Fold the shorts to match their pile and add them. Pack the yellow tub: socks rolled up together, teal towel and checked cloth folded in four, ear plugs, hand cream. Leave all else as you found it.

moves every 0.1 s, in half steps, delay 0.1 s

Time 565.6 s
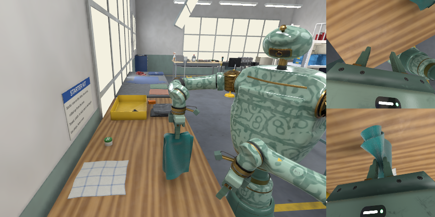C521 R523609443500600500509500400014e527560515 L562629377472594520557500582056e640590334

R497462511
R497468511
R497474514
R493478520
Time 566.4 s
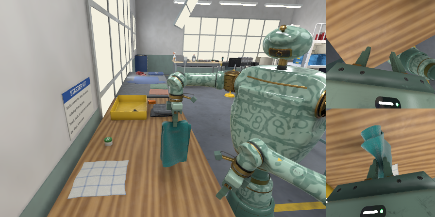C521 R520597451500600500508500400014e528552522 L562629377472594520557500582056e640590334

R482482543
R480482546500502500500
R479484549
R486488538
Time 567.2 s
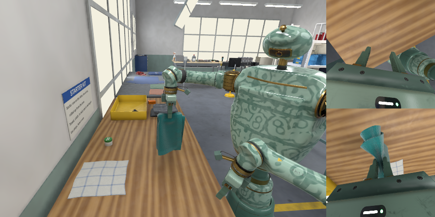C521 R514592464500600500507500400014e532549533 L562629377472594520557500582056e640590334

R490494525500504500500
R481488547
R478486556
R476488554503502500500
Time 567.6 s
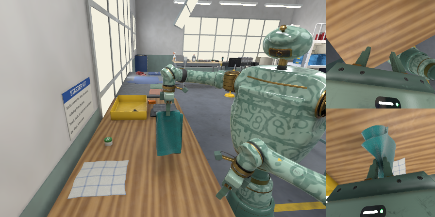C521 R511591470500600500506500400014e534549537 L562629377472594520557500582056e640590334

R478490553
R478490550500502500500
R479490549500504500500
R479492549
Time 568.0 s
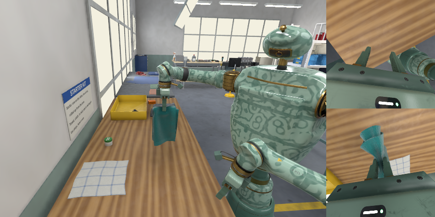C521 R506589482500600500505500400014e538548544 L562629377472594520557500582056e640590334

R481492544
R484494542
R484494542
R484494542
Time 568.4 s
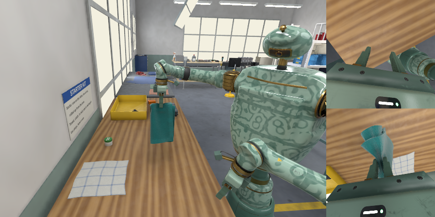C521 R502587491500600500504500400014e542548549 L562629377472594520557500582056e640590334

R484494542501502501500
R483494540
R483494540
R484494539
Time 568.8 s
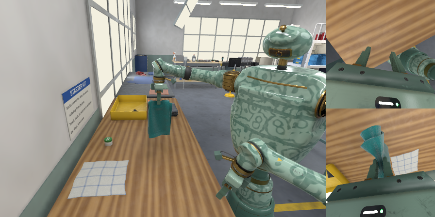C521 R498586500500600500504500400014e545548552 L562629377472594520557500582056e640590334

R484494539
R486494538
R486496538
R484496536
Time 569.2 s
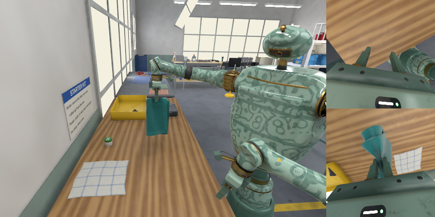C521 R494585508500600500504500400014e547548555 L562629377472594520557500582056e640590334

R484496536
R484496536
R486496538
R487496536
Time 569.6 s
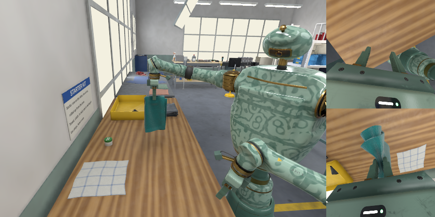C521 R491585516500600500504500400014e549547556 L562629377472594520557500582056e640590334

R486496535
R486496535
R486498535
R486498535
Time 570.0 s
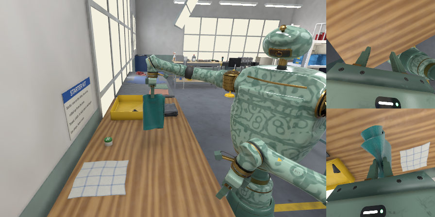C521 R488584524500600500504500400014e549547557 L562629377472594520557500582056e640590334

R486498535
R487498531
R493498520
R498498507
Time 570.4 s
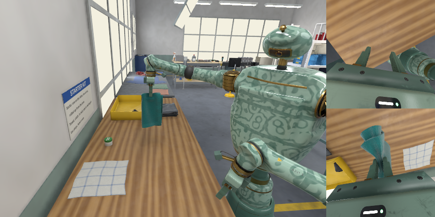C521 R485584531500600500504500400014e550547557 L562629377472594520557500582056e640590334

hold
hold
hold
hold
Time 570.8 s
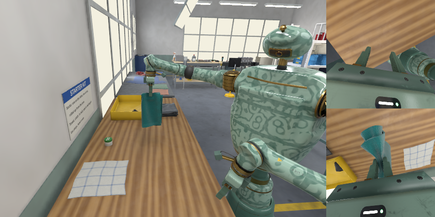C521 R484584531500600501504501400014e550547557 L562629377472594520557500582056e640590334

hold
hold
hold
hold
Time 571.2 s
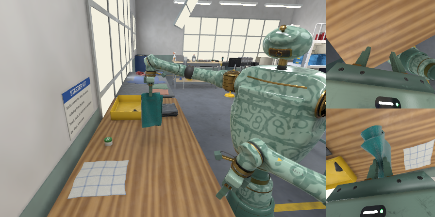C521 R484584531500600500504500400014e550547557 L562629377472594520557500582056e640590334

hold
hold
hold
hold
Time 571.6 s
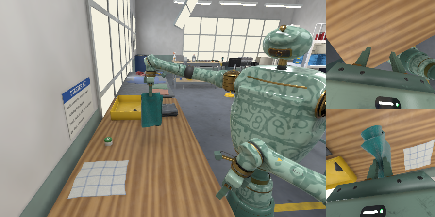C521 R484584531500600500504500400014e550547557 L562629377472594520557500582056e640590334

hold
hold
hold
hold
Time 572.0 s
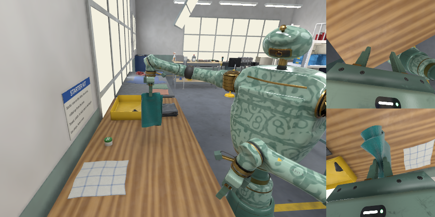C521 R484584531500600500504500400014e550547557 L562629377472594520557500582056e640590334

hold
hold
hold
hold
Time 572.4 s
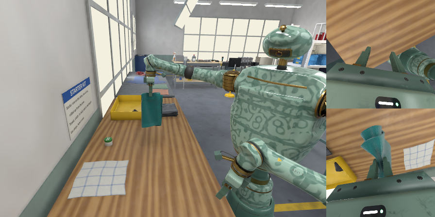C521 R484584531500600500504500400014e550547557 L562629377472594520557500582056e640590334

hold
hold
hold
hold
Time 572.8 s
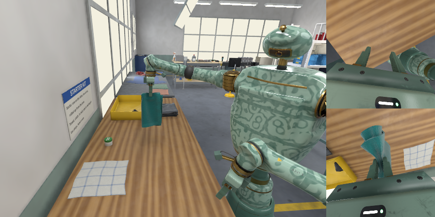C521 R484584531500600500504500400014e550547557 L562629377472594520557500582056e640590334

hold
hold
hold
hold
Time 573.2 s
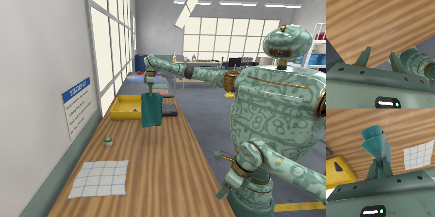C521 R484584531500600500504500400014e550547557 L562629377472594520557500582056e640590334

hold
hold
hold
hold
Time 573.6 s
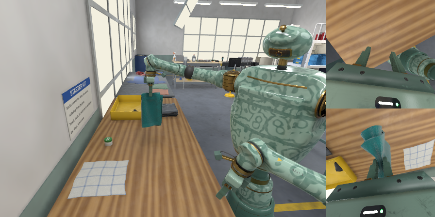C521 R484584531500600500504500400014e550547557 L562629377472594520557500582056e640590334

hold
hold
B500499500
B499497500
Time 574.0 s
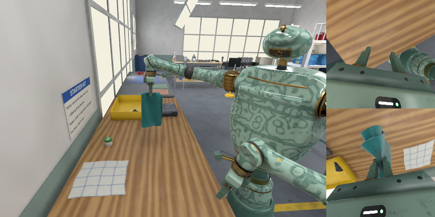C521 R484584531500600500504500400014e550547557 L562629377472594520557500582056e640590334

B498495500
B497492500
B497490500
B496487501
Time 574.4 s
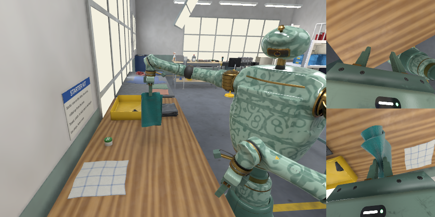C521 R484584534500600501504501400014e549547559 L561629380472594520557500582056e640590336

B495485501
B495483500
B494481500
B493479501
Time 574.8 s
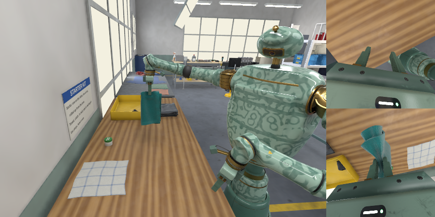C521 R482584541500600501504501400014e548547566 L559629387472594520557500582056e638590342

B492476501
B492474501
B491472501
B490471501
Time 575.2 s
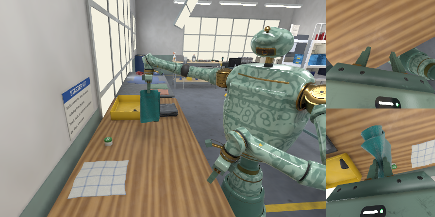C521 R479584551500600500504500400014e545547576 L557629398472594519557500582056e636590353

B490469501
B490467501
B489465501
B488464501
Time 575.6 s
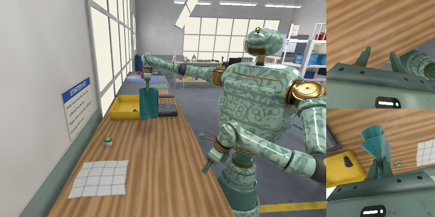C521 R476584565500600501504501400014e542547589 L554629412472594519557500582056e633590367

B488462501
B488461501
B487460501
B486458501
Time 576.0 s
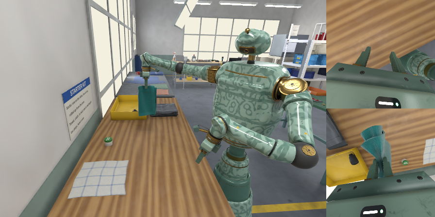C521 R472584582500600500505500400014e537547606 L551629429472594519556500583056e630590383

B486457501
B486457501
B486456501
B486455501
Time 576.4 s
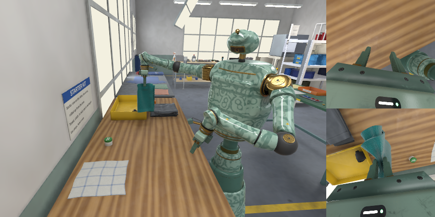C521 R467584601500600500505500400014e533547625 L546629448472594519556500583056e626590402

B486454501
B485454502
B485454502
B485453501
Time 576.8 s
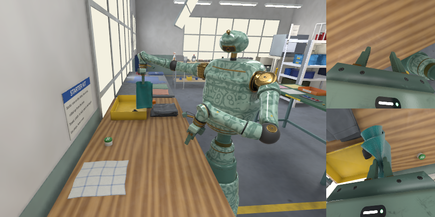C521 R462584620500600500505500400014e527547645 L542629468472594519556500583056e622590423

B485453501
B485454501
B485454501
B485454502
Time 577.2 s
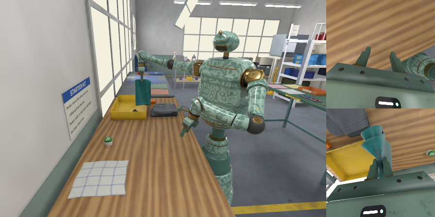C521 R457584641500600500506500400014e522547665 L537629488472594519555500583056e617590444

B486454502
B486454501
B485455501
B486456501
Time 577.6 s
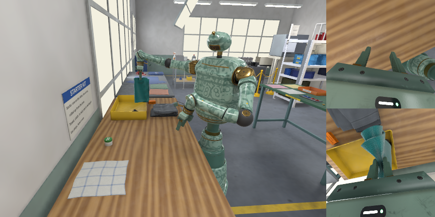C521 R451584660500600500506500400014e516547685 L532629508472594519555500583056e612590464

B486457501
B486458501
B487459501
B488461501
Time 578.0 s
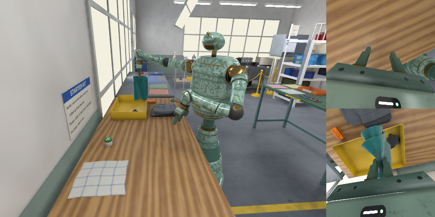C521 R446584679500600500506500400014e511547704 L528629527471594519555500584056e608590483

B488462501
B488463501
B489465501
B489466501
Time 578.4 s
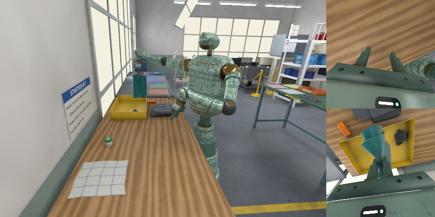C521 R442584695500600500507500400014e507547721 L524629544471594519555500584056e604590500

B489468501
B490470501
B491471501
B492473501
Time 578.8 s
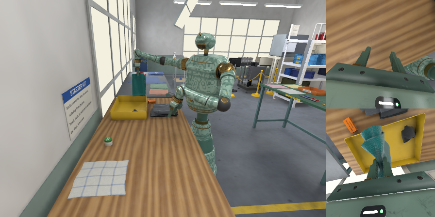C521 R438584709500600500507500400014e503547735 L520629558471594519554500584056e601590515

B492476501
B493478501
B494480500
B494482500
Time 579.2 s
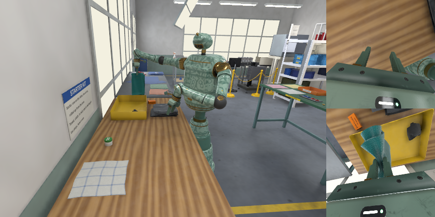C521 R435584719500600500507500400014e499547746 L518629568471594518554500584056e598590526

B495484501
B496486501
B496489500
B497491500
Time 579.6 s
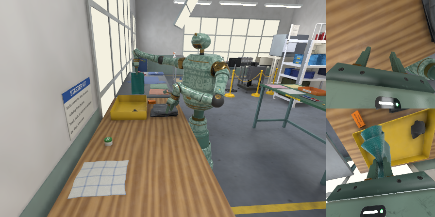C521 R433584725500600500507500400014e497547753 L516629575471594518554500584056e596590533

B498493500
B499496500
hold
hold
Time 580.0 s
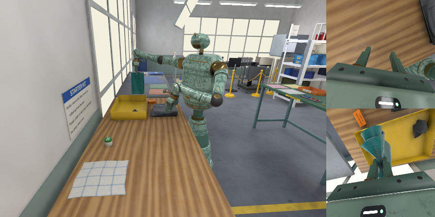C521 R432584728500600500507500400014e497547756 L515629577471594518554500584056e596590536

hold
hold
hold
hold
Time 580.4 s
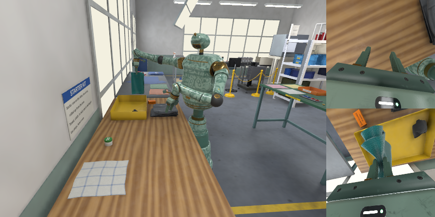C521 R432584728500600500507500400014e497547756 L515629577471594518554500584056e596590536

hold
hold
hold
hold
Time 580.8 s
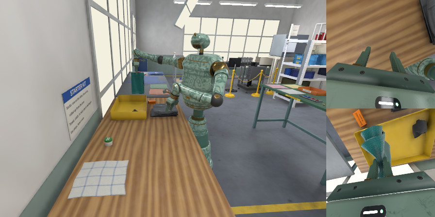C521 R432584728500600500507500400014e497547756 L515629577471594518554500584056e596590536

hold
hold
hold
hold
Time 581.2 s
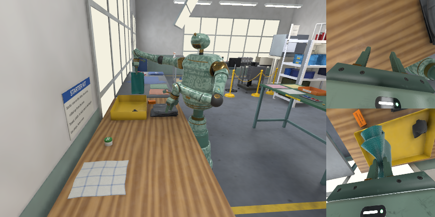C521 R432584728500600500507500400014e497547756 L515629577471594518554500584056e596590536

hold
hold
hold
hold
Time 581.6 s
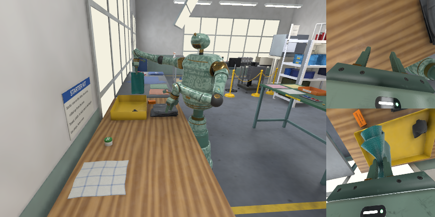C521 R432584728500600500507500400014e497547756 L515629577471594518554500584056e596590536

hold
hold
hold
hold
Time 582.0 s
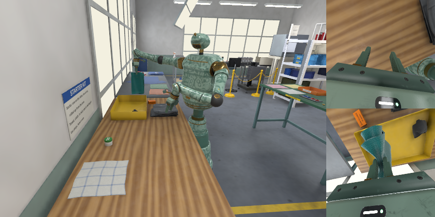C521 R432584728500600500507500400014e497547756 L515629577471594518554500584056e596590536

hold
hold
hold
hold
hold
